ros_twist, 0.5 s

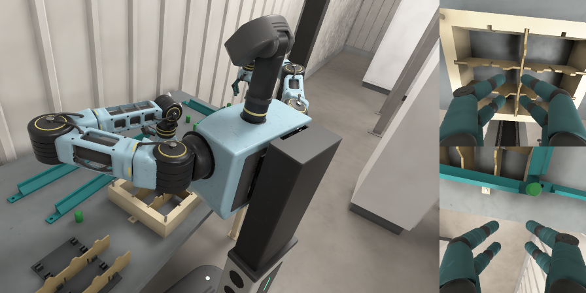R 518 -555 151, 0 0 -100, 91 42 0, 38, tips 19 -27 131, 19 27 131, -19 27 131, -19 -27 131. L 286 91 121, -1 1 -100, 31 -95 -1, 21, tips 19 19 131, 19 -18 131, -19 -19 131, -19 18 131. Base. Camera -304 547 760, 52 -64 -57, -68 -71 17

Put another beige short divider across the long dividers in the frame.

right_twist: {linear: {x: 0.000, y: 0.001, z: 0.001}, angular: {x: 0.00, y: 0.00, z: 0.00}}
right_gripper: {position: 0.038}
right_thumb: {thumb_x: 0.000, thumb_y: 0.000, thumb_z: 0.000}
right_index: {index_x: 0.000, index_y: 0.000, index_z: 0.000}
right_middle: {middle_x: 0.000, middle_y: 0.000, middle_z: 0.000}
right_ring: {ring_x: 0.000, ring_y: 0.000, ring_z: 0.000}
left_twist: {linear: {x: 0.075, y: 0.195, z: 0.038}, angular: {x: 0.00, y: -0.02, z: 0.70}}
left_gripper: {position: 0.022}
left_thumb: {thumb_x: 0.000, thumb_y: 0.000, thumb_z: 0.000}
left_index: {index_x: 0.000, index_y: 0.000, index_z: 0.000}
left_middle: {middle_x: 0.000, middle_y: 0.000, middle_z: 0.000}
left_ring: {ring_x: 0.000, ring_y: 0.000, ring_z: 0.000}
cmd_vel: {linear: {x: 0.000, y: 0.000}, angular: {z: 0.000}}
